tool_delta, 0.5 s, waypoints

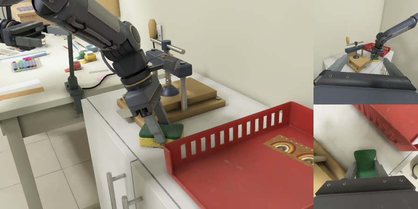R -11 368 649, 34 94 -8, -22 0 -97, 51. L -298 185 878, 92 7 -38, -38 1 -92, 110. Camera 396, -3 42 91, 100 7 0

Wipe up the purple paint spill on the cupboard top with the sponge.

R504493504500500500499 L500500500
